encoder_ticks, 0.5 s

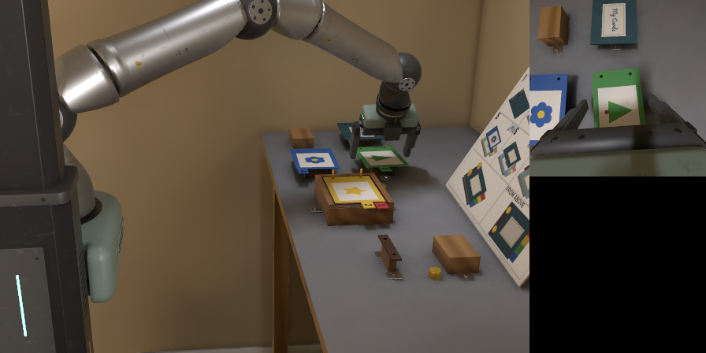R joints 65 65 -4 54 36 56 93, 416 -636 43, 47 1 -88, 2 -100 0, 110. Torso joints 463. Base. Camera -1010 -226 535, 93 -10 -35, -11 -99 0
2793,2787,2008,2662,2459,2681,3106,110,463,0,0,2048

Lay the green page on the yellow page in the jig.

2793,2788,2008,2663,2460,2679,3104,85,463,0,0,2048
